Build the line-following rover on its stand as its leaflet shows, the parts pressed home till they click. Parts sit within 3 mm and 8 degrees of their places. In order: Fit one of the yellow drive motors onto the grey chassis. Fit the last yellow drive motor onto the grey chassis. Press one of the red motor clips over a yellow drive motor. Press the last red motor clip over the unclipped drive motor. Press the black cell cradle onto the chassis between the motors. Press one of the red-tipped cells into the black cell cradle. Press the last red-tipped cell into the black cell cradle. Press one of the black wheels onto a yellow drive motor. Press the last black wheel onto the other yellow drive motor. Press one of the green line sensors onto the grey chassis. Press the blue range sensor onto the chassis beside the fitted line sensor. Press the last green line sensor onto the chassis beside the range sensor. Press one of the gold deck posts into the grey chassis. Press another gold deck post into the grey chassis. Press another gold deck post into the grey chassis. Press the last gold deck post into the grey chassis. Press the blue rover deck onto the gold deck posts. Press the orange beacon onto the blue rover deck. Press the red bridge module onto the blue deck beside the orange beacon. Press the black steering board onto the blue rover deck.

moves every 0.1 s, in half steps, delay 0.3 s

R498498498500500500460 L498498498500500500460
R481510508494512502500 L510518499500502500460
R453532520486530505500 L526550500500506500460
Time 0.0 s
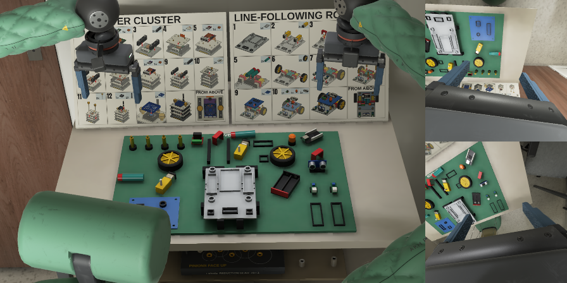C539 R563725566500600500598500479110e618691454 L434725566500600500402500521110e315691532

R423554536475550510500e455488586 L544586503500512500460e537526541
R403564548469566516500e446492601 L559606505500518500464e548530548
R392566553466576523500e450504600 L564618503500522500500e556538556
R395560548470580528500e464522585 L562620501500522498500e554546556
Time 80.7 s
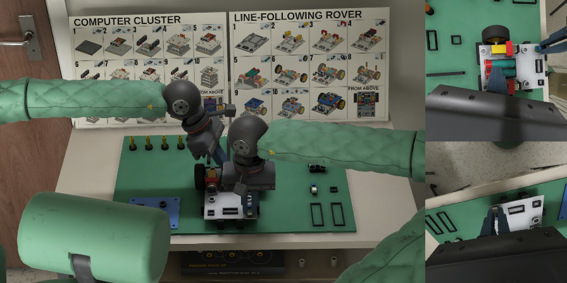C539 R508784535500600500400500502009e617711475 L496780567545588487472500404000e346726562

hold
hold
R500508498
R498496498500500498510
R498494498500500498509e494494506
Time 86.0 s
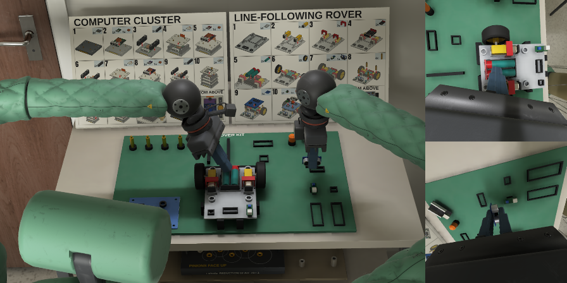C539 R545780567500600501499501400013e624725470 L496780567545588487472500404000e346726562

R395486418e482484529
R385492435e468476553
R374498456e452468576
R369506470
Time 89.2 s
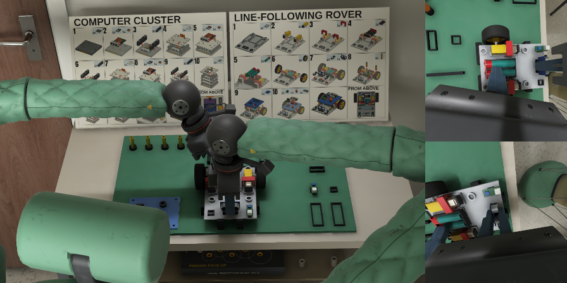C539 R497784537500600501498501400013e611717486 L496780567545588487472500404000e346726562

R500498498500500500509
hold
hold
R498492498
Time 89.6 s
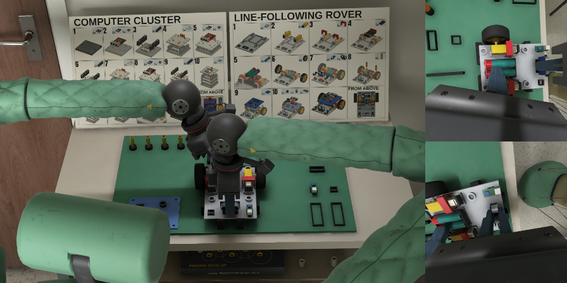C539 R497784537500600500498500400013e611717486 L496780567545588487472500404000e346726562

R498468498e494486500
R504448500500494500500e497478492
R537450515500470500500
R575470530500444500500
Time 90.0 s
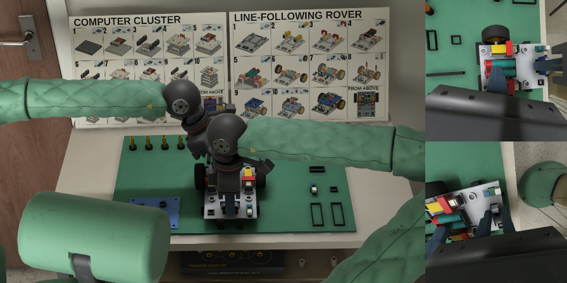C539 R497784537500600500498500400022e611717486 L496780567545588487472500404000e346726562

R593486539500428500500
R589490537500424500500e533536461
R585496536500422498500e527530466
R581498534500422498500e524534472
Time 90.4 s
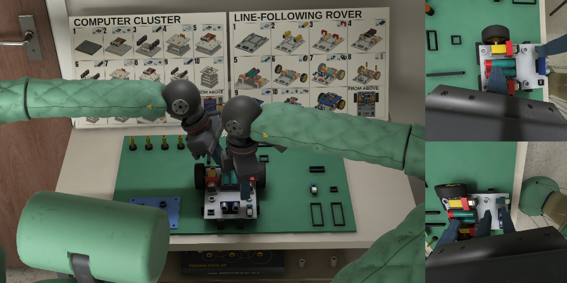C539 R507775542500600500525500403022e615716480 L496780567545588487472500404000e346726562

R579502534500422498500e524536474
R581504534502420500500e520532474
R583508536502420500500
R583514536500422498500
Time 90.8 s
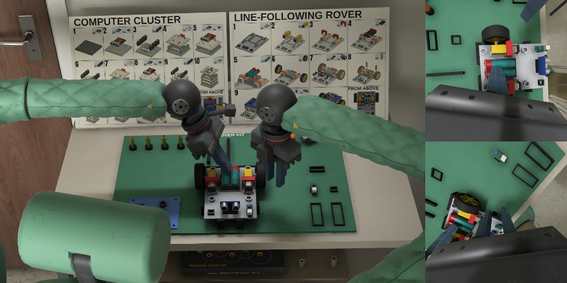C539 R525774550500600500573500432022e622723471 L496780567545588487472500404000e346726562

R571530531500436498500
R546536521500454498500
R525526510500474500500
hold
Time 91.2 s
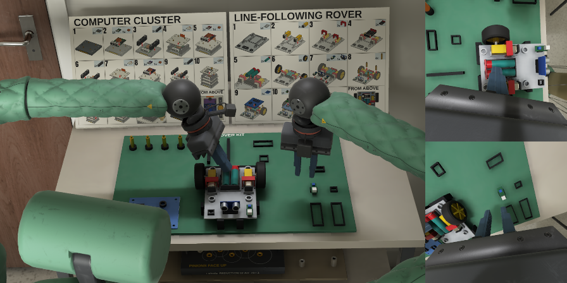C539 R543777557500600500598500481022e627730465 L496780567545588487472500404000e346726562

hold
hold
hold
hold
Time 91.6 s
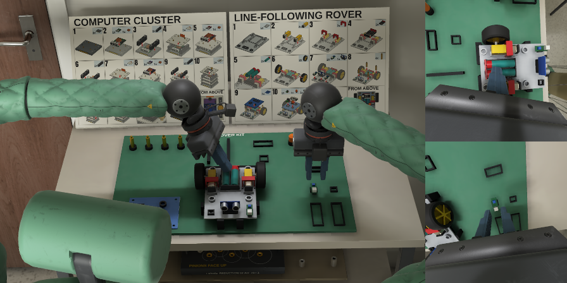C539 R548782560499600500600501497022e629734463 L496780567545588487472500404000e346726562

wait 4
R496512498502498498500e497502508
R496528498e497504508
R496536498e499512508
R498534498e499518510
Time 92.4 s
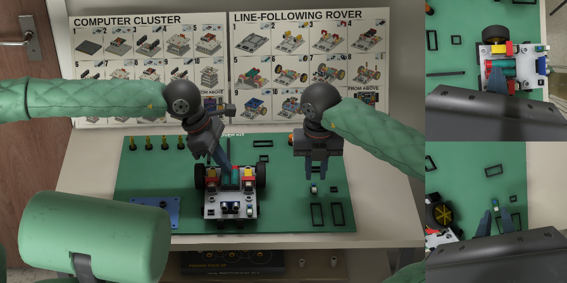C539 R547782560500600500600500497022e629734463 L496780567545588487472500404000e346726562

R498524498
R498514498
hold
hold
